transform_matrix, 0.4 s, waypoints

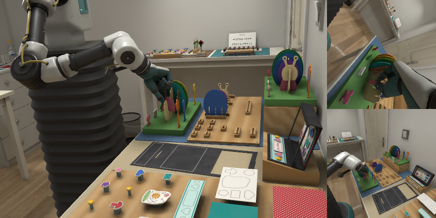R 429 -288 87, 41 -7 -91, 22 98 2, 0, tips 20 40 124, 21 53 124, 6 40 64, -10 38 59, -21 37 54. Base. Camera 605 -1265 383, -18 93 -31, 98 16 -9
matrix: -0.884 0.220 0.413 0.429 0.209 0.975 -0.072 -0.288 -0.418 0.023 -0.908 0.087; gripper: 0.000; thumb: 0.020 0.040 0.124; index: 0.021 0.053 0.124; middle: 0.006 0.040 0.064; ring: -0.010 0.038 0.059; little: -0.021 0.037 0.054
base: 0.000 0.000 0.000

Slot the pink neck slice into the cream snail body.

matrix: -0.884 0.219 0.413 0.429 0.208 0.975 -0.073 -0.288 -0.419 0.022 -0.908 0.079; thumb: 0.021 0.048 0.120; index: 0.021 0.044 0.121; little: -0.021 0.038 0.055
